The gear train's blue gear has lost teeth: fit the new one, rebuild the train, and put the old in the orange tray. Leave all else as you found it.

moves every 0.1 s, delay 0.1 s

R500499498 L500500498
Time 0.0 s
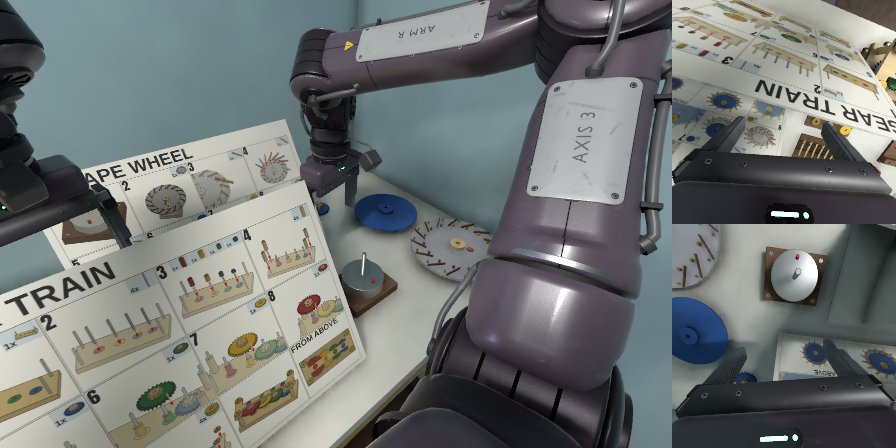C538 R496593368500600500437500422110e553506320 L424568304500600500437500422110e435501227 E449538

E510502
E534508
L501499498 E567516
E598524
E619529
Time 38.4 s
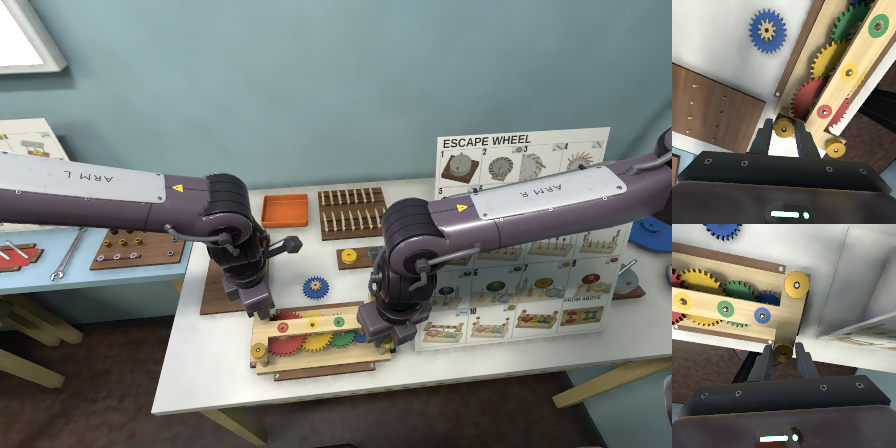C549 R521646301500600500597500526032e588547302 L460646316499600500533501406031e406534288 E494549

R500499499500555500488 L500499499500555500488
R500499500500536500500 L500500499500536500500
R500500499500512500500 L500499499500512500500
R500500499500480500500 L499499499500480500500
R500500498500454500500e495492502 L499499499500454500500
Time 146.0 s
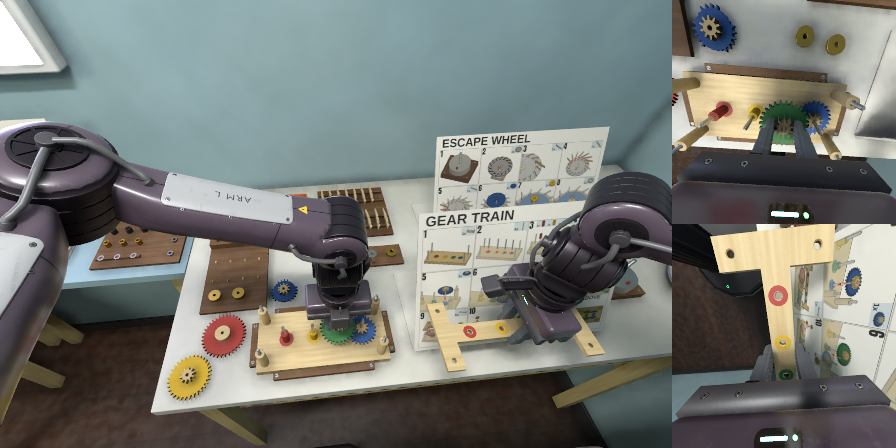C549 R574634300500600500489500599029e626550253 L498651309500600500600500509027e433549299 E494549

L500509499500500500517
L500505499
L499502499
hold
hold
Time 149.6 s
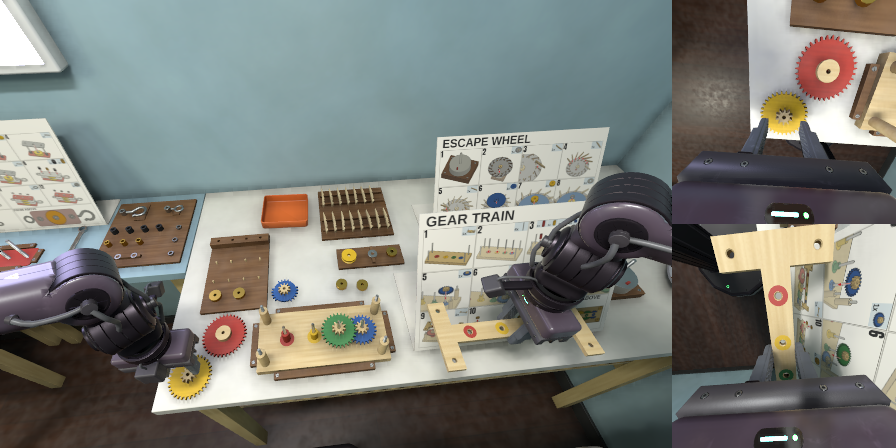C548 R574634300500600500489500599029e626550253 L425657290500600500599500510044e372552253 E494549

L500515499500500500500e503506507
L500508499e502503505
hold
hold
L500499499501500500476
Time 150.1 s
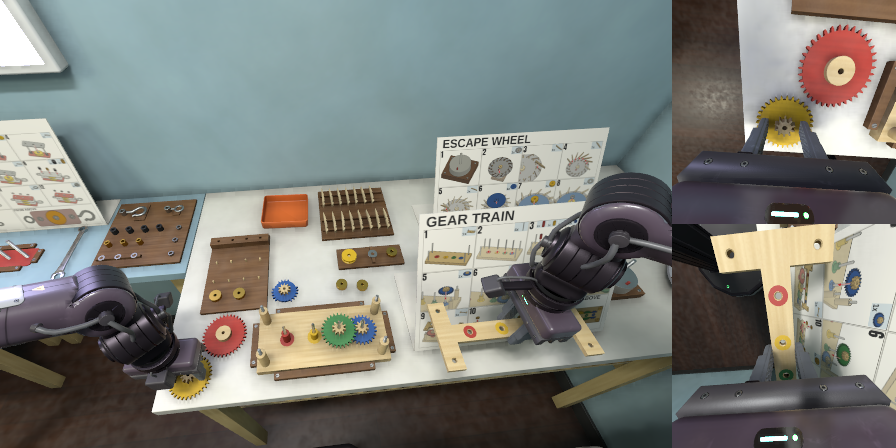C548 R574634300500600500489500599029e626550253 L425665289500600500600500509044e373555255 E494549

hold
L500500499500500500500
hold
hold
hold
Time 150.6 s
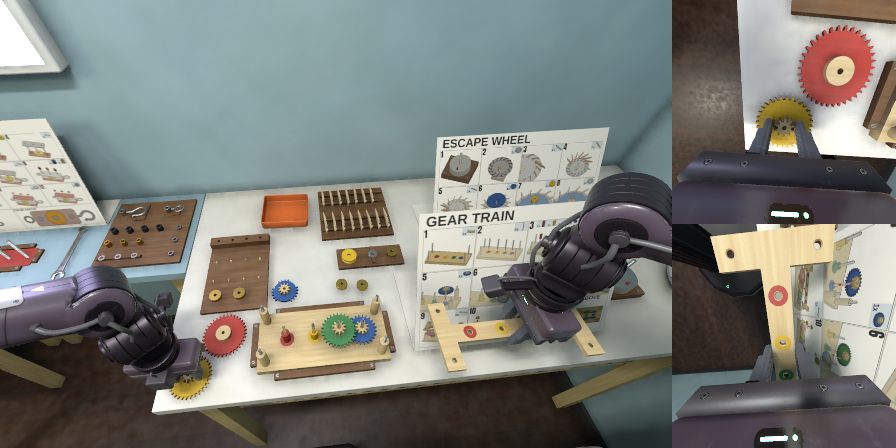C548 R574634300500600500489500599029e627550253 L425665289500600500600500509028e373555255 E494549

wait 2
L500500499500500500490
L500497499
L499484499
L500469499
L505453500
L512445502
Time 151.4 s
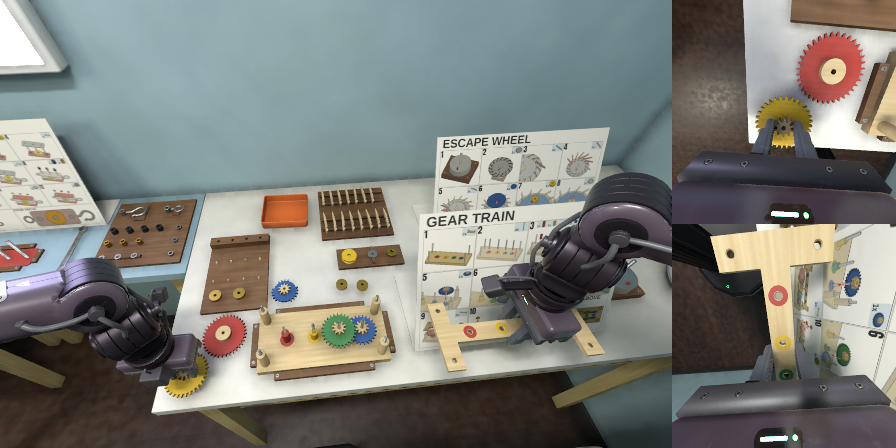C549 R574634300500600500489501599029e627550253 L425658289500600500600500509027e372553252 E494549

L529454508
L547469514e525482549
L559485518e539485563
L563495519e549486562
L564499518e554487555
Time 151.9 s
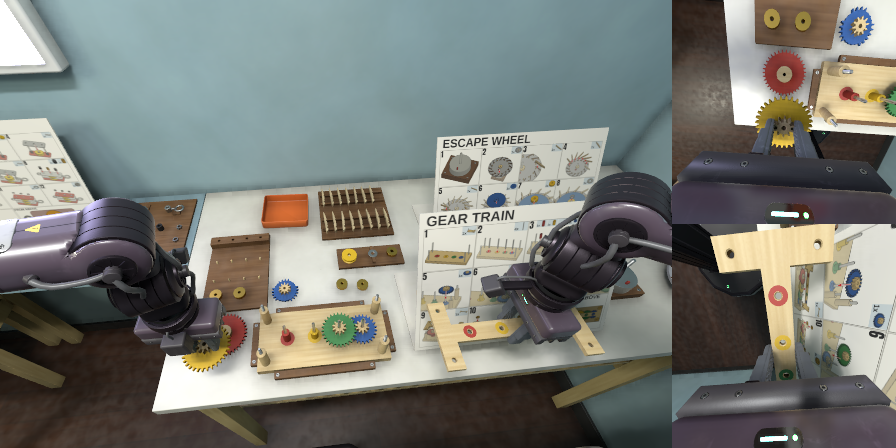C548 R574634301500600500489500599029e627550253 L444638296500600500600500509027e381544268 E494549

L562499517e556493546
L561499516
L558500515e556498530
L545502513e548493520
L530503509e532495511
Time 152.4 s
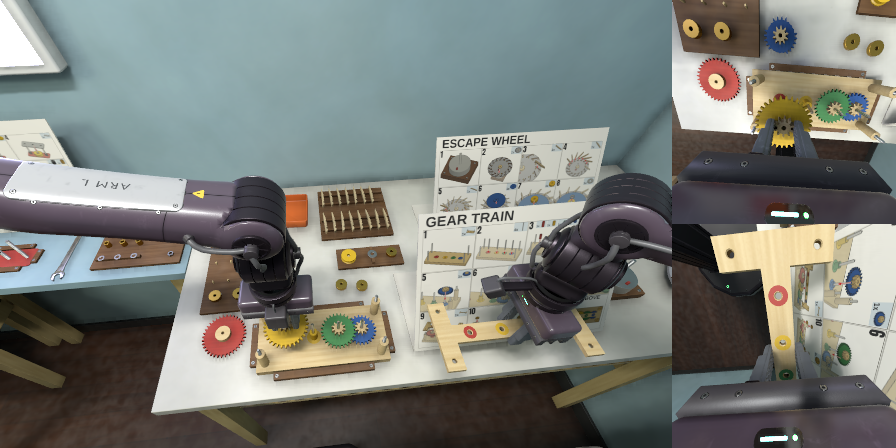C549 R574634300500600500489500599029e626550253 L478638305500600500600500509027e411540292 E494549

L514502503
hold
L498499499
hold
L500501499
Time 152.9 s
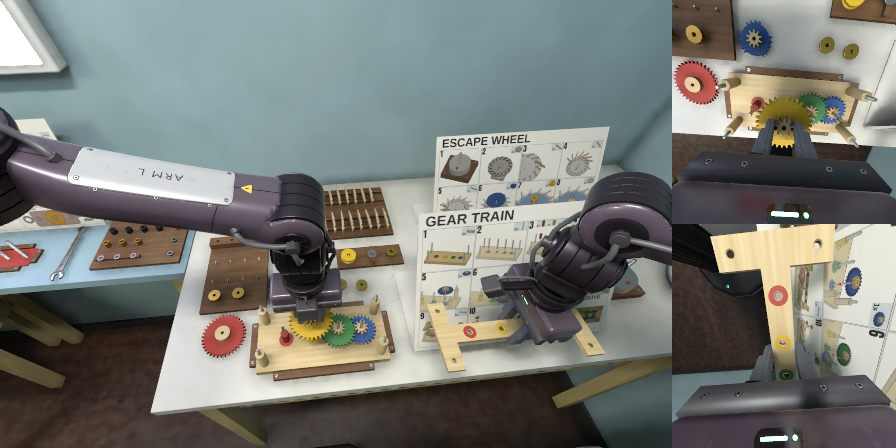C549 R574634300500600500489500599029e626550253 L486639308500600500600500509027e420539295 E494549

L500507499500499500500
L499513499
L498514499500499500500
L498512499
L498507498
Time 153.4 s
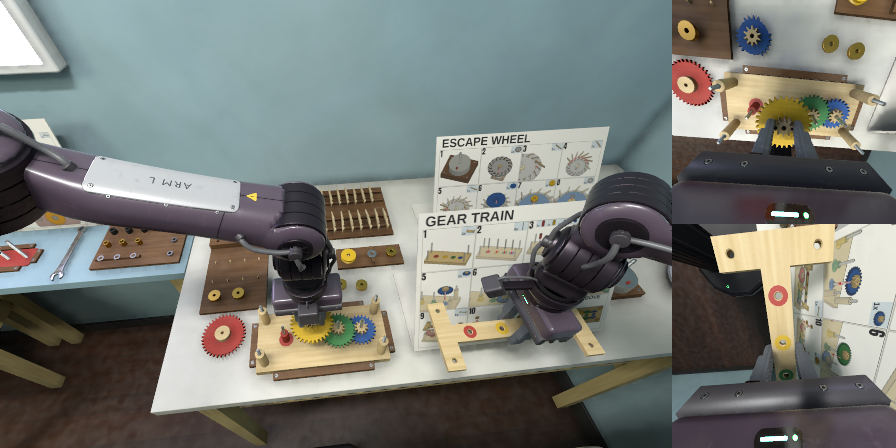C549 R574634300500600500489500599029e626550253 L486644308500600500599500511027e420542296 E494549

hold
hold
hold
L499507499
L498514500
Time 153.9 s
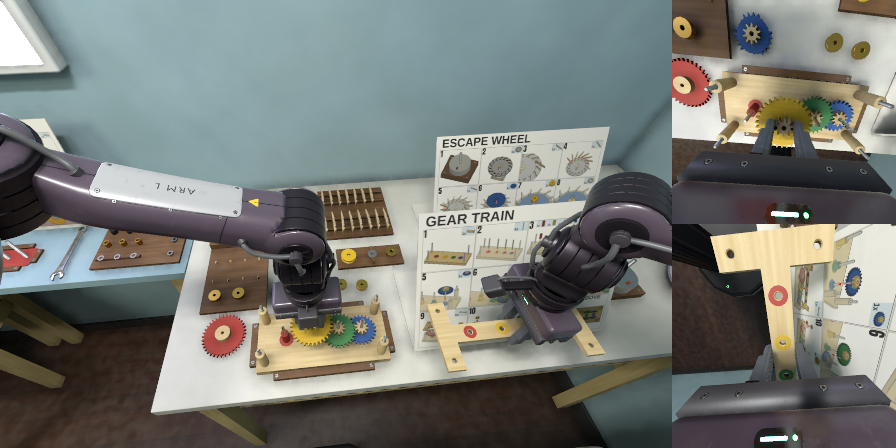C549 R574634300500600500489500599029e626550253 L486646308500600500599500511027e421543296 E494549

L498514499
L499511499
L500510499
L500508499500500500517
L500504499
